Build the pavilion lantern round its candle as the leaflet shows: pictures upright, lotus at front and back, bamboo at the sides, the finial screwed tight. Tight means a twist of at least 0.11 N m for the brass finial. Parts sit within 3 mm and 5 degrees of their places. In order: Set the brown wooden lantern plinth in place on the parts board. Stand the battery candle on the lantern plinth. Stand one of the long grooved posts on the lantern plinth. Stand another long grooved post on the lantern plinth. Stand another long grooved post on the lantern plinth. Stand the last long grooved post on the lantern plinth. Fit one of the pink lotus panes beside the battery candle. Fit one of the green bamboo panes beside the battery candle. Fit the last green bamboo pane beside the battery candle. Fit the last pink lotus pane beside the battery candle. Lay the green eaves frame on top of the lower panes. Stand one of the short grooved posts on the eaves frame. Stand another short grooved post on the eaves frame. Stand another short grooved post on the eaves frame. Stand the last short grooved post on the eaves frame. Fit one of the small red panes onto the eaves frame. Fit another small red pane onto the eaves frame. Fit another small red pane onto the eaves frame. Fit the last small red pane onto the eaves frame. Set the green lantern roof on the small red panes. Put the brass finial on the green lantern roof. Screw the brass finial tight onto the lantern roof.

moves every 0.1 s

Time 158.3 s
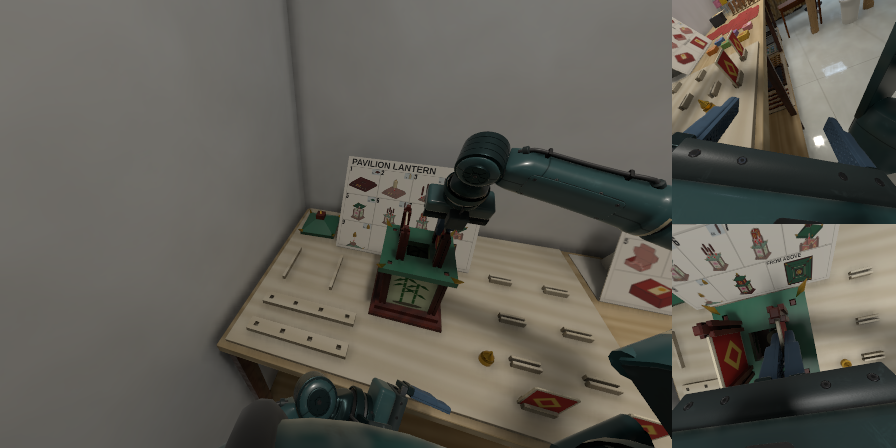C539 R556588355509593535596501473009e614545296 L539634273590539479459555428110e432615237

R500503500
hold
hold
hold
R500484500
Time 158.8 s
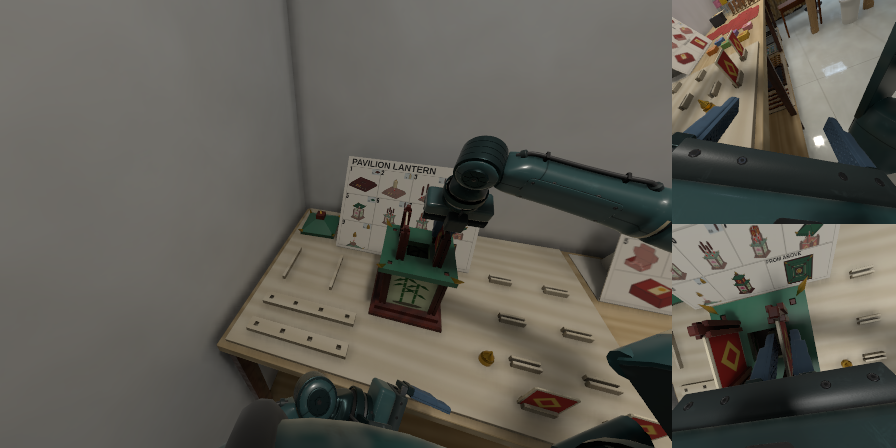C539 R556588355510593535596500473018e614546296 L539634273590539479459555428110e432615237

R501469499500501500500
R508466495499507503500
R517474490497514505500
R524488484496517506500
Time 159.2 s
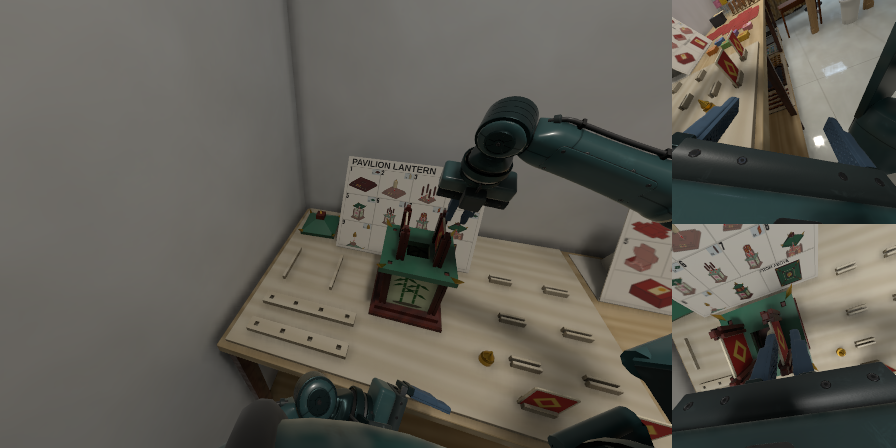C539 R561576352510594532592504460018e615543295 L539634273590539479459555428110e432615237

R525501479496517506503
R523511475496517507500
R520516473497517507500
R518518471496517506500
